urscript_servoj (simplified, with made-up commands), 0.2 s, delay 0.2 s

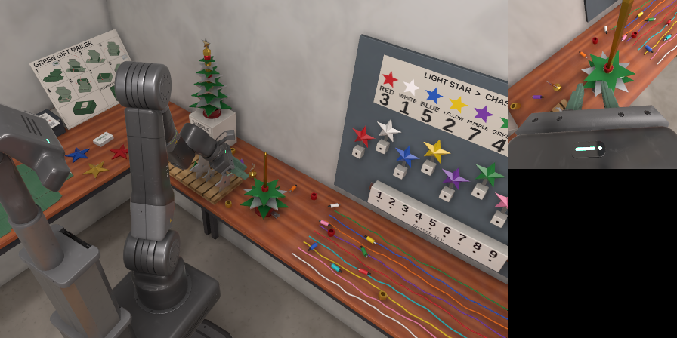R joints -22 26 123 -74 42 -48, 484 -5 154, 45 -51 -73, -75 -67 1, 33. Torso joints 427. Base. Camera -365 -581 1112, 62 39 -68, 53 -85 0
servoj([-0.3805, 0.4455, 2.1414, -1.2851, 0.7381, -0.8431])
rq_move(179)
set_torso([0.427])
set_base([0.000, 0.000, 0.0000])

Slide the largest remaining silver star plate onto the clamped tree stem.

servoj([-0.5790, 0.4329, 2.0579, -1.1951, 0.6128, -1.1170])
rq_move(200)
